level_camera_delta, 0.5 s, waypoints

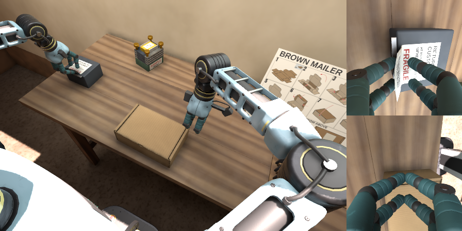R 96 523 342, -8 99 -15, -46 -17 -87, 0, tips 19 -5 131, 19 8 131, -19 6 130, -19 -6 130. L -414 569 661, 13 95 28, 42 -31 86, 13, tips 18 12 131, 19 -17 131, -19 -18 131, -19 14 132. Base. Camera 1512, 4 81 59, 100 -5 0

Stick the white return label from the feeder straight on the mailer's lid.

R501499501500500500501t500503499i500496498m500497499r500503499 L498497496500500500487t500491500i500509500m500509500r500491500 B500500500
